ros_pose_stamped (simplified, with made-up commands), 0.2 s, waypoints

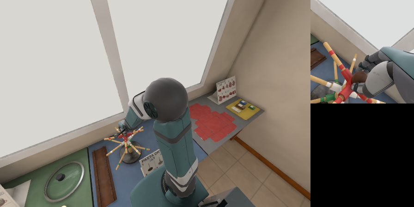R 472 138 325, -1 14 -99, 100 9 0, 25, tips 15 26 124, 25 63 125, 6 68 125. Base. Camera 13 134 966, 65 -35 -67, -48 -88 0
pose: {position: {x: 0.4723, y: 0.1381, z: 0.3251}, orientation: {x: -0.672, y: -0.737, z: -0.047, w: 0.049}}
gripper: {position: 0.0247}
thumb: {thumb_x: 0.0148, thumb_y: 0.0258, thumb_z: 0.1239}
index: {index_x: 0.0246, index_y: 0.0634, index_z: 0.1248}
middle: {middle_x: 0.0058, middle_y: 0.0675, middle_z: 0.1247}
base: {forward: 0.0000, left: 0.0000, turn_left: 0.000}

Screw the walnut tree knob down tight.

pose: {position: {x: 0.4728, y: 0.1360, z: 0.3241}, orientation: {x: -0.683, y: -0.726, z: -0.051, w: 0.056}}
gripper: {position: 0.0101}
thumb: {thumb_x: 0.0221, thumb_y: 0.0598, thumb_z: 0.1099}
index: {index_x: 0.0219, index_y: 0.0492, index_z: 0.1199}
middle: {middle_x: 0.0052, middle_y: 0.0499, middle_z: 0.1180}
base: {forward: -0.0006, left: 0.0000, turn_left: -0.001}
